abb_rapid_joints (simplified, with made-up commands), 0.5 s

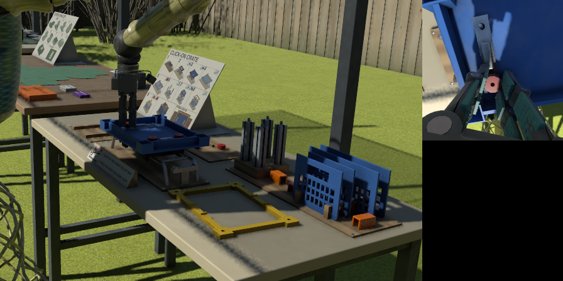R joints 101 18 60 121 -95 -62 126, 524 67 128, 1 0 -100, -42 -91 0, 23. Torso joints 704. Base. Camera -112 -1554 562, 48 83 -27, 87 -49 5
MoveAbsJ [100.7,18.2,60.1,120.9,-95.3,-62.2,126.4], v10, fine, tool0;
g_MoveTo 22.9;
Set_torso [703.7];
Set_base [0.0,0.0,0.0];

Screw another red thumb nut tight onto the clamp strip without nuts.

MoveAbsJ [99.9,18.8,61.1,121.0,-95.4,-63.0,165.7], v10, fine, tool0;
g_MoveTo 17.2;
Set_torso [701.3];
